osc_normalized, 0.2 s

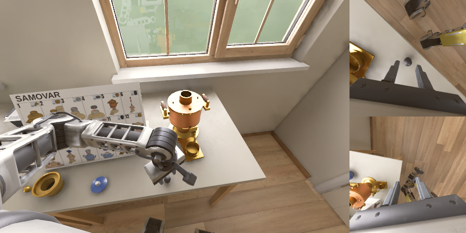R 319 -320 364, 0 0 -100, -73 -68 0, 42. L 274 72 56, 0 0 -100, -75 66 0, 43. Base. Head 11 46. Camera 119 15 523, 68 13 -72, 19 -98 0

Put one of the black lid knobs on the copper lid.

[0.000, 0.000, 0.000, 0.000, 0.000, 0.000, 0.24, 0.004, 0.006, -0.048, 0.000, 0.000, 0.000, 0.21, 0.000, 0.000, 0.000, 0.000, 0.000]
